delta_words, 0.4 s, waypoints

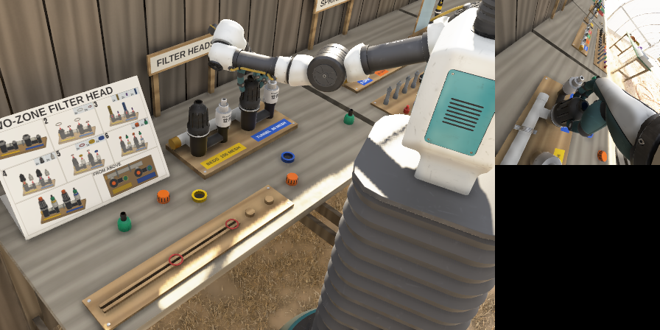R 62 810 1336, 0 100 0, 80 0 59, 47, tips 15 15 124, 24 77 125, 6 77 125, -10 42 56, -22 42 51. Base. Camera 987, 4 65 76, 100 -6 0

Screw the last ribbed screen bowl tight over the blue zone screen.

R right 2 down 1 cw 6 close 14t502531492i498485497m500485495r501499501l500500500 B500500500
